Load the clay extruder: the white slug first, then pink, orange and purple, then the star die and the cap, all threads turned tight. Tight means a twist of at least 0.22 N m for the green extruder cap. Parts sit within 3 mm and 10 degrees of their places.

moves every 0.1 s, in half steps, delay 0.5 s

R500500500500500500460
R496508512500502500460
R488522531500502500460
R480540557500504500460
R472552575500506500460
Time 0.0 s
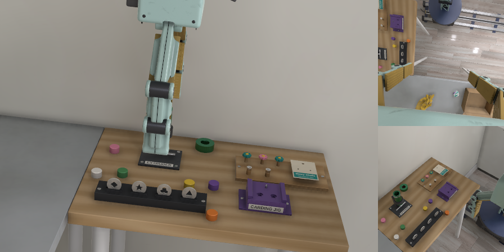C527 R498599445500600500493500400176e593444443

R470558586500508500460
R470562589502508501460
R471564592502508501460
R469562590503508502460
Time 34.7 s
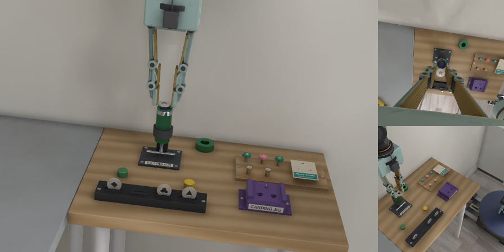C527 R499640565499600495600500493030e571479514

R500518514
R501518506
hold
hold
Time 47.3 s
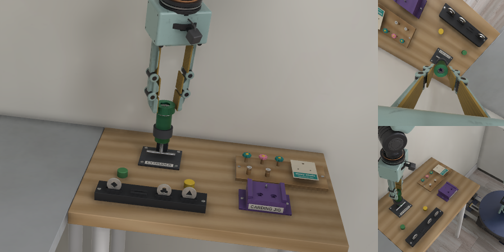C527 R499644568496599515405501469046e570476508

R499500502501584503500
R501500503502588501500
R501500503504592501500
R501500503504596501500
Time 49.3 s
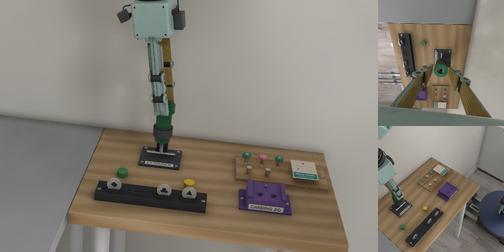C527 R498645569516599497519500598056e561490516

R502498497501408503500
R502498497501410503500
R502498497499414502500
R501500498499416502500
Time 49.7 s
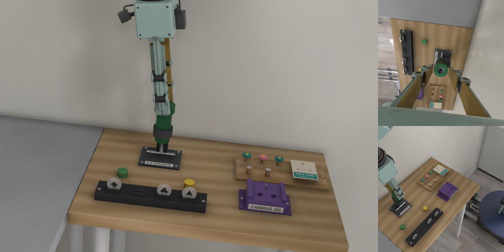C527 R498644569515599498510500600056e561489515

R500500500499418502500
R503498499497420501500
R503500499497424501500
R503500499497426501500
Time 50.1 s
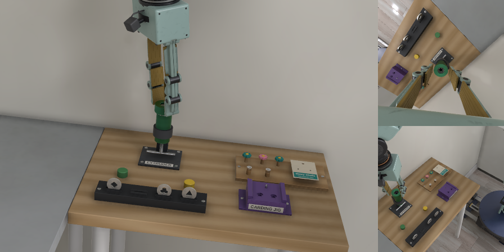C527 R498644568511599507445500583056e563484511

R503500499497426501500
R502498501497428501500
R502500501497430501500
R502500501498430499500
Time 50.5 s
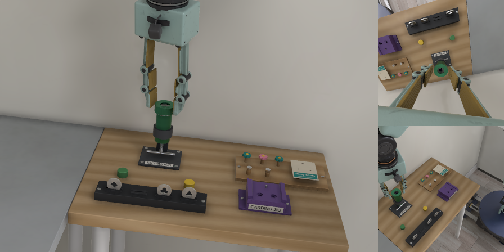C527 R499644568504599511407500536056e566480509

R502500501498430499500
R502500501498432499500
R501500503497430498500
R499500502497428498500
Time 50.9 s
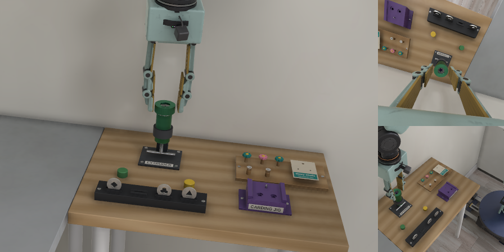C527 R499644568499599511401500490056e569478510

R499500502498428499500
R503500499498428499500
R502500501498426499500
R501502503498424499500
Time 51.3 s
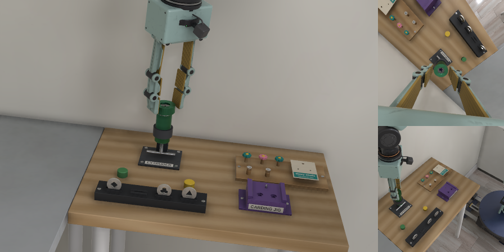C527 R500644568495600508422501437056e571477511

R499500502499422497500
R499500502499422497500
R497500501501420498500
R500500500501418498500
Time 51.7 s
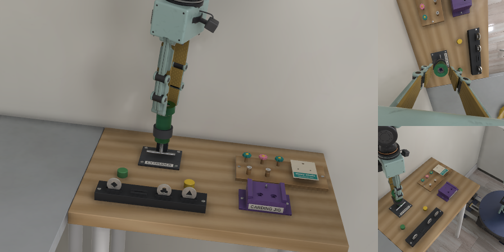C527 R500644568493600503465500406056e572478514

R498500499501416498500
R500500500501414498500
R499500502501412498500
R497500501501412498500
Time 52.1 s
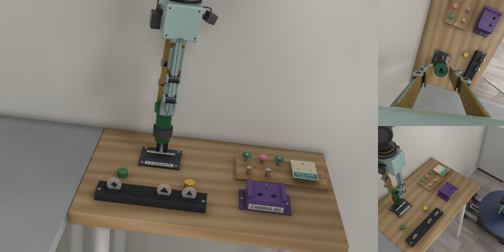C527 R500644569494600499514500401056e572479516

R498502499503414499500
R500500500503414499500
R500498500503414499500
R500500500503414499500
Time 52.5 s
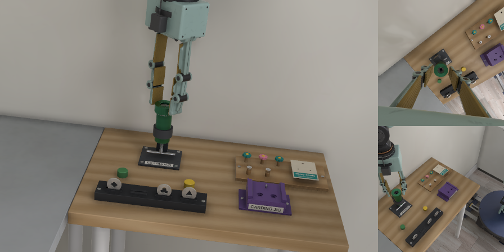C527 R499644569497600497573500432056e571481517

R501502498503414499500
R500500500502424501500
R500500500502436501482
R502500501502460501500
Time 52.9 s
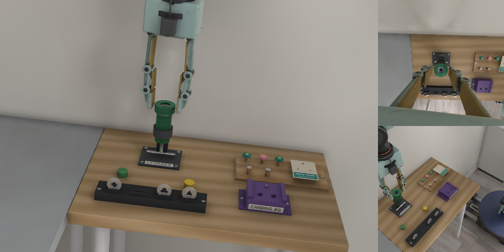C527 R499644569500600498599500490056e569482516

R500500500502484501500
R500500500
hold
R500500500500516500500
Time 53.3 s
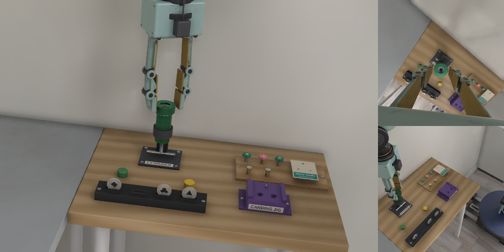C527 R499644569501600499587500549056e569482515

R500500500500538500500
R500500500500560500500
R500500500500574500500
R500500500500582500500
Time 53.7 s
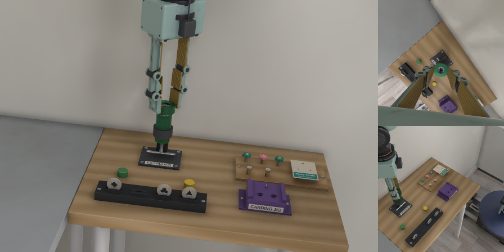C527 R499644569500600500577500564046e569481515

R500500500500584500500
R500500500500584500500
R500500500500584500500
R500500500500584500500
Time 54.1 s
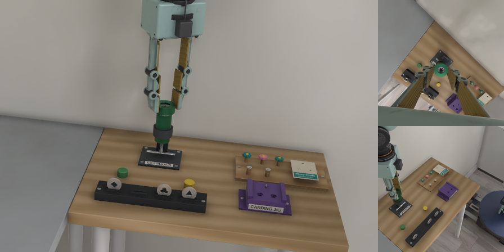C527 R499644569500600500590500543046e569481515

R502500501500586500500
R502500501500586500500
R500500500500584500500
R500500500500584500500
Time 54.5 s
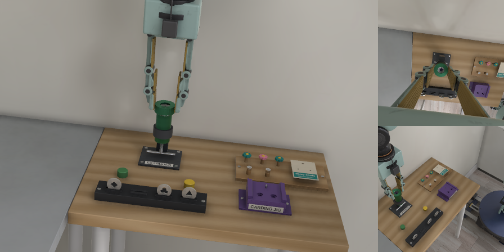C527 R499644569500600500599500484046e569481515

R500500500500584500500
R502500501500584500500
R502500501500584500500
R500500500500584500500
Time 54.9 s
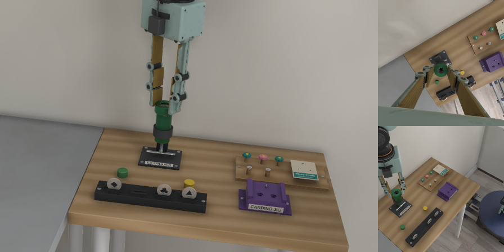C527 R499644569500600500570500429046e569481515

R500500500500586500500
R500500500500584500500
R500500500500584500500
R500500500500584500500
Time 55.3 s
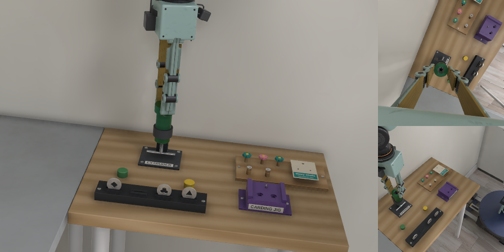C527 R499644569500600500524500403046e569481515

R500500500500584500500
R500500500500584500500
R500500500500586500500
R500500500500586500500
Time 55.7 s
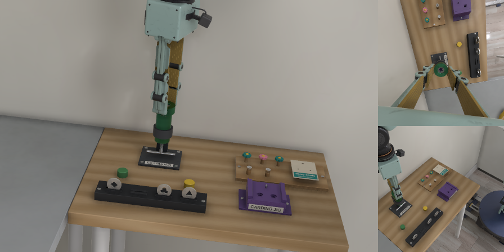C527 R499644569500600500455500410046e569481515

R500500500500584500500
R500500500500584500500
R500500500500584500500
R500500500500584500500
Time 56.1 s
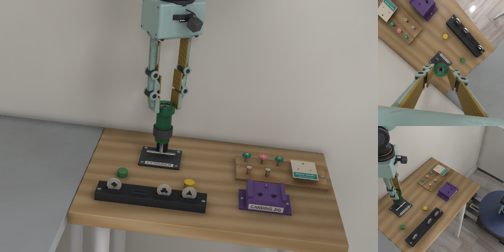C527 R499644569500600500412500453046e569481515

R500500500500584500500
R500500500500584500500
R500500500500584500500
R500500500500584500500
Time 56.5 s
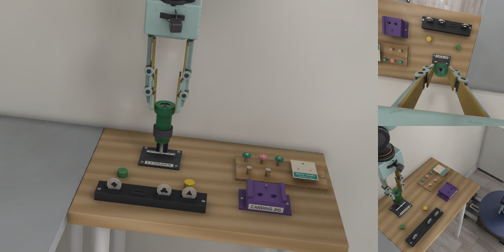C527 R499644569500600500400500506046e569481515

R500500500500586500500
R500500500500586500500
R500500500500584500500
R500500500500584500500
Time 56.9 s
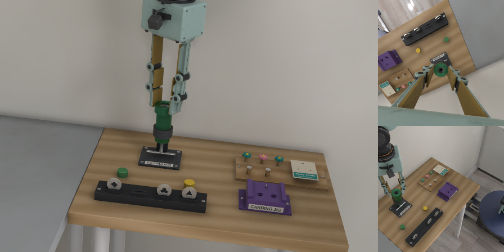C527 R499644569500600500427500569046e569481515

R500500500500574500500
R500500500500562500500
R500500500500540500500
hold
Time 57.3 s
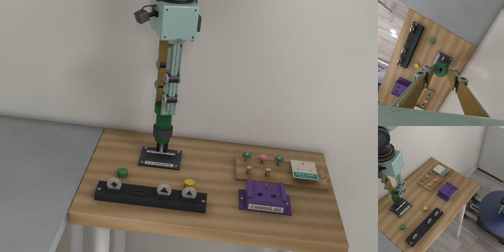C527 R499645569500600500481500598046e569481515

hold
R500500500500500500510
hold
hold
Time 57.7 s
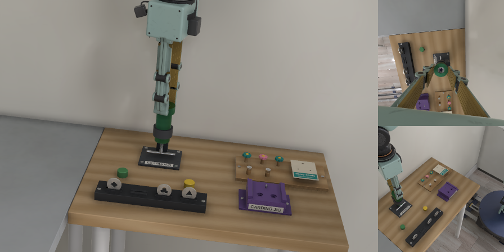C527 R499645569500600500535500594046e569481515

hold
hold
R500500500500484500500
R500500500500462500500
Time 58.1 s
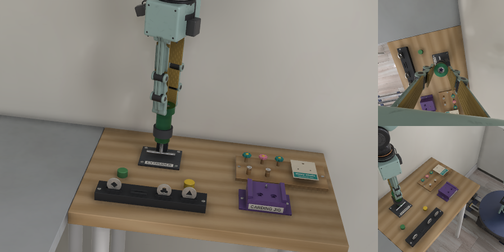C527 R499645569500600500542500591047e569481515

R500500500500440500500
R500500500500426500500
R500500500500418500500
R500500500500418500500
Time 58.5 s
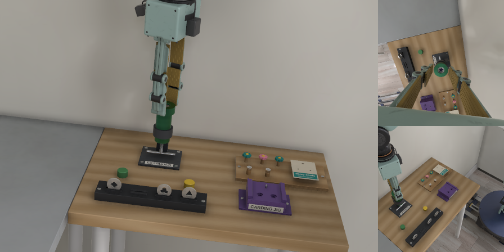C527 R499645569500600500542500591057e569481515

R500500500500418500500
R500500500500416500500
R500500500498416499500
R500500500498418499500
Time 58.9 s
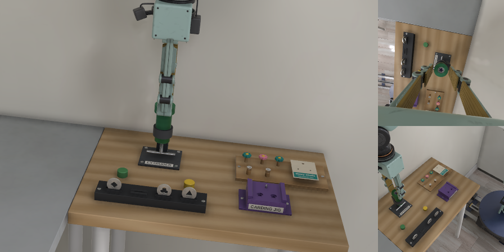C527 R499645569500600500496500600057e569481515

R500500500500418500500
R500500500500418500500
R500500500500418500500
R500500500500416500500
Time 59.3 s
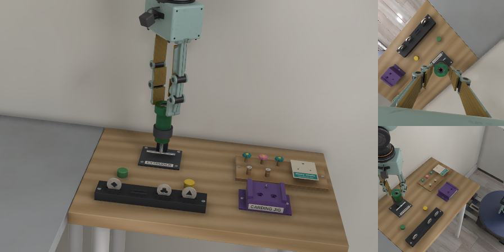C527 R499645569500600500439500579057e569481515

R502500501500416500500
R500500500500418500500
R500502500500418500500
R500500500500418500500
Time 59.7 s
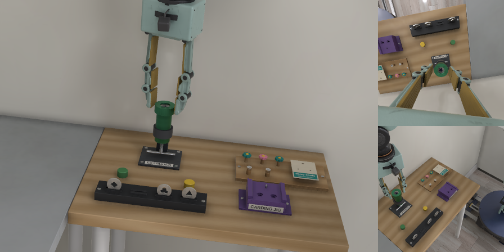C527 R499644569500600500407500538057e569481515

R500498500500418500500
R500500500500416500500
R500500500500416500500
R500500500500418500500
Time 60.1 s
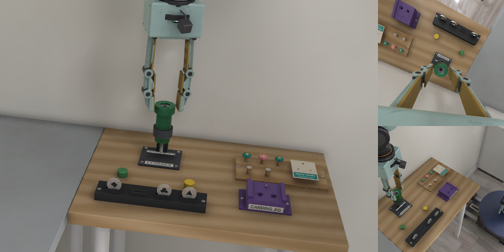C527 R499645569500600500403500477057e569481515

R500500500500418500500
R500500500500418500500
R500500500500418500500
R500500500500418500500
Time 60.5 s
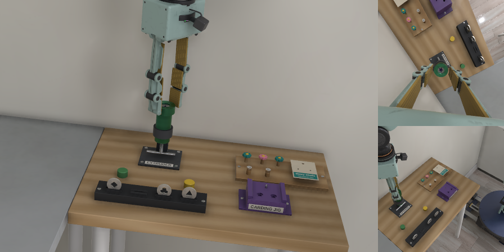C527 R499645569500600500439500420057e569481515

R500500500500416500500
R500500500500416500500
R500500500500426500500
R500500500500438500500
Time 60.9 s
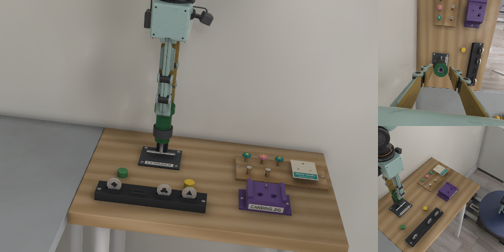C527 R499645569500600500488500401057e569481515

R500500500500460500500
hold
hold
R500500500500502500482
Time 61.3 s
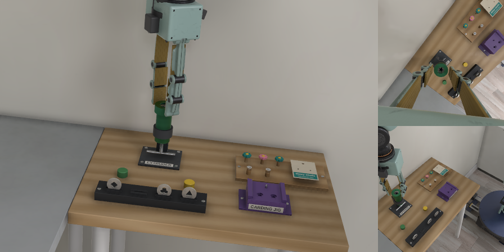C527 R499645569500600500553500415057e569481515

hold
R500500500500500500500
hold
hold
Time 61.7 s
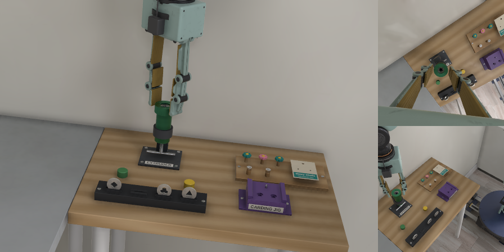C527 R499645569500600500572500431057e569481515

hold
hold
R500500500500516500500
R500500500500538500500
R500500500500560500500
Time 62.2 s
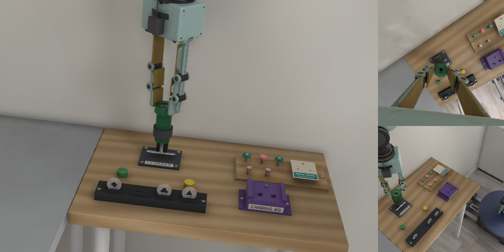C527 R499645569500600500572500430047e569481515

R500500500500574500500
R500500500500580500500
R500500500500582500500
R500500500500584500500
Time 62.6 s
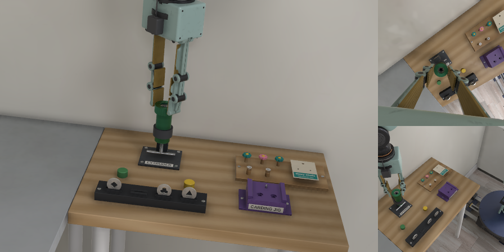C527 R499645569500600500566500425047e569481515

R500500500500584500500
R500500500500582500500
R500500500500582500500
R500500500500582500500
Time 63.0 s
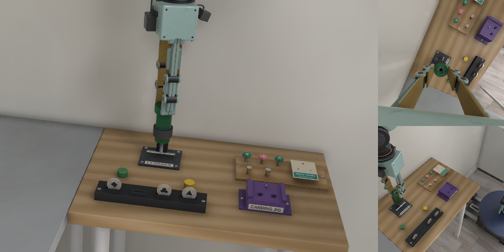C527 R499645569500600500518500402047e569481515

R500500500500584500500
R500500500500584500500
R500500500500582500500
R500500500500582500500
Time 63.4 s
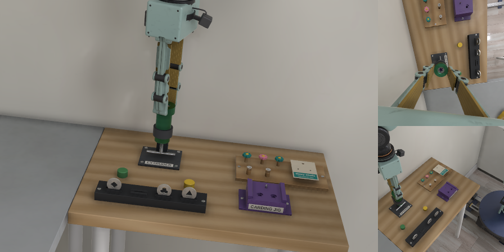C527 R499645569500600500458500409047e569481515

R500500500500584500500
R500500500500584500500
R500500500500582500500
R500500500500582500500
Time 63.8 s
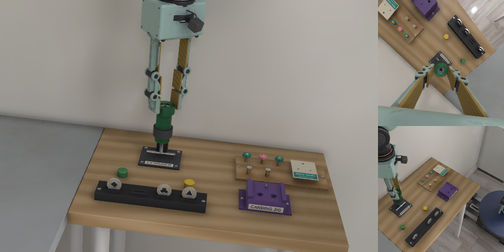C527 R499645569500600500414500450047e569481515

R500500500500584500500
R500500500500584500500
R500500500500584500500
R500500500500582500500
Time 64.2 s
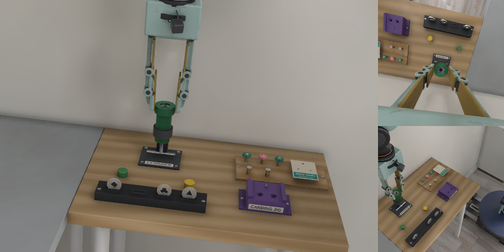C527 R499645569500600500400500508047e569481515

R500500500500582500500
R500500500500582500500
R500500500500584500500
R500500500500584500500
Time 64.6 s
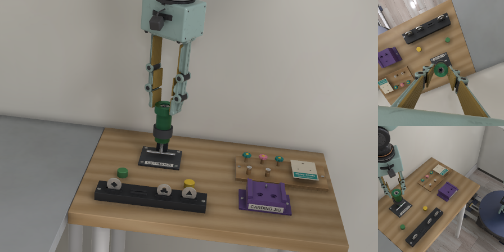C527 R499645569500600500419500558047e569481515

R500500500500582500500
R500500500500574500500
R500500500500562500500
R500500500500540500500
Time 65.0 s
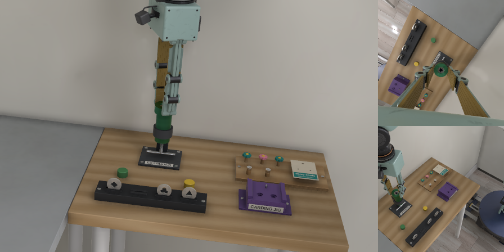C527 R499645569500600500474500596047e569481515

hold
R500500500500504500500
hold
hold
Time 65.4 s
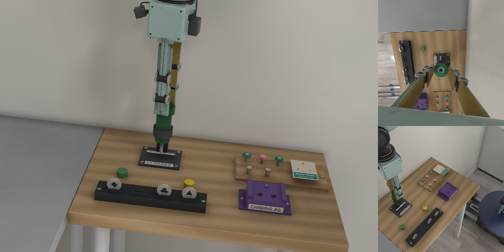C527 R499645569500600500530500595047e569481515

R500500500500498500510
hold
R500500500500500500500
hold
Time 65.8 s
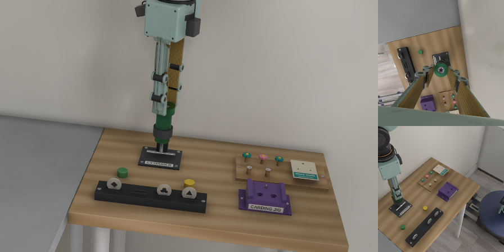C527 R499645569500600500542500591047e569481515

hold
R500500500500484500500
R500500500500462500500
R500500500500440500500
R500500500500426500500
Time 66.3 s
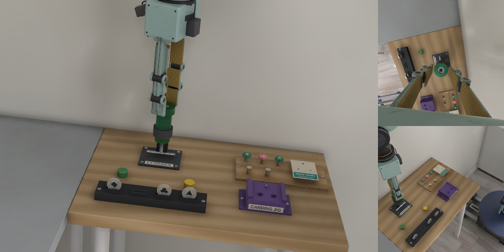C527 R499645569500600500541500591057e569481515

R500500500500420500500
R500500500500418500500
R500500500500416500500
R500500500500416500500
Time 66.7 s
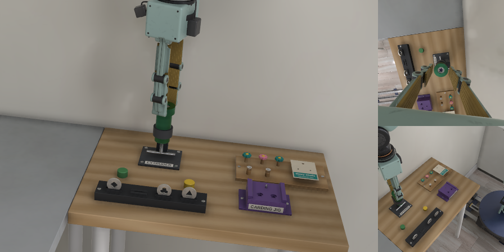C527 R499645569500600500530500595057e569481515

R500500500500418500500
R500500500500418500500
R500500500500418500500
R500500500500418500500
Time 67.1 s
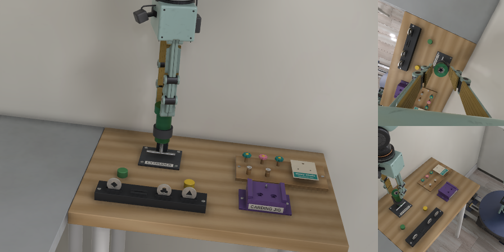C527 R499645569500600500474500597057e569481515

R500500500500418500500
R502500501500418500500
R502500501500418500500
R500500500500418500500
